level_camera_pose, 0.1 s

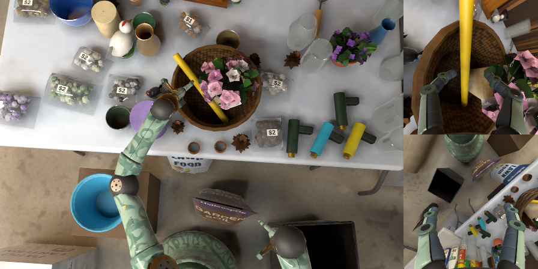R 182 1006 -64, 0 100 0, -66 0 75, 83, tips 0 -50 96, 0 49 97. L -47 1221 402, 37 67 64, 74 -63 24, 37, tips 0 24 96, 0 -24 97. Camera 1389, 0 98 19, 100 0 0
R546751234500600500434500575083t500500500i500500500 L488805350537567564574437524037t500500500i500500500

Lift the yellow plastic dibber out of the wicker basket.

L489807351536567564574437524037i500499500
